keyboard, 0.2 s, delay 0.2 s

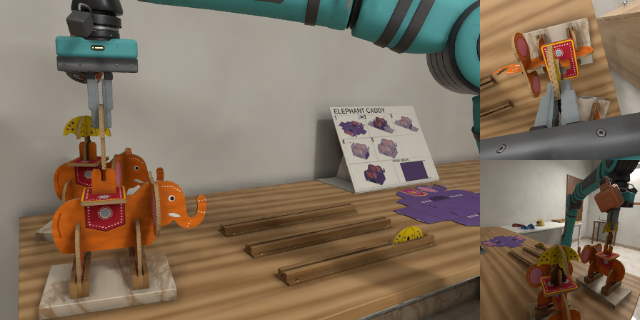R -213 66 609, 0 100 0, -95 0 -32, 5. Camera 348, 0 20 98, 100 -2 0

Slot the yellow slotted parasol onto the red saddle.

> f13 s1 x5
